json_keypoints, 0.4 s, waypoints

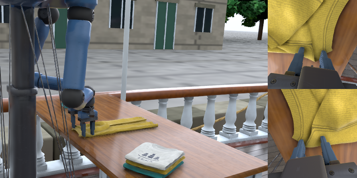R 208 -57 20, 5 0 -100, 100 0 5, 40. L 214 95 20, 5 0 -100, -100 1 -5, 40. Base. Camera -525 -1586 612, 54 82 -20, 84 -54 6
{"right": {"points": [202.5, -57.2, 140.0, 178.2, -56.9, 18.8, 238.1, -57.1, 21.6]}, "left": {"points": [208.4, 95.9, 139.8, 184.3, 95.7, 18.5, 244.5, 95.2, 21.4]}, "base": [0.0, 0.0, 0.000]}

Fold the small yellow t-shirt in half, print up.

{"right": {"points": [202.6, -57.2, 138.3, 178.3, -56.8, 17.1, 238.1, -57.1, 19.9]}, "left": {"points": [208.8, 95.8, 137.5, 184.5, 95.6, 16.2, 244.7, 95.0, 19.1]}, "base": [0.0, 0.1, 0.000]}
